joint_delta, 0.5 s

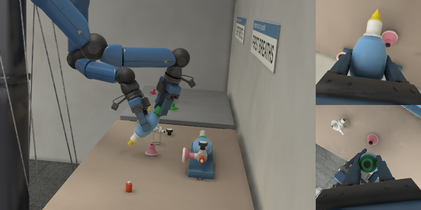R joints -25 36 56 15 -104 160, 521 52 199, -30 12 -94, 69 -66 -31, 39. L joints -28 -6 96 -7 -59 39, 478 31 122, 51 -16 -84, -9 97 -23, 74. Torso joints 845. Base. Camera 954 -1593 589, -26 94 -21, 96 27 6

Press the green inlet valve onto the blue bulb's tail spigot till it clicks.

R499491503497499502487 L499500509491505503485 B500500500
